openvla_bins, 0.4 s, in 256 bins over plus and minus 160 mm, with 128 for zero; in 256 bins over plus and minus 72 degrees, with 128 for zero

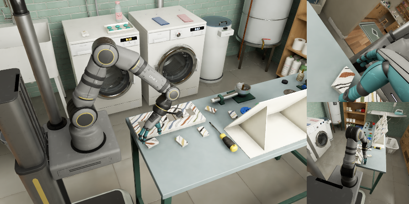R -8 151 1082, 0 79 61, -82 35 -46, 76, tips 12 -5 104, 18 84 105, 4 83 105. Base. Camera 823, -1 -79 -61

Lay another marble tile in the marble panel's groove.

128 144 140 128 128 128 185 128 134 128 128 122 128 128 123 128 128 128 128
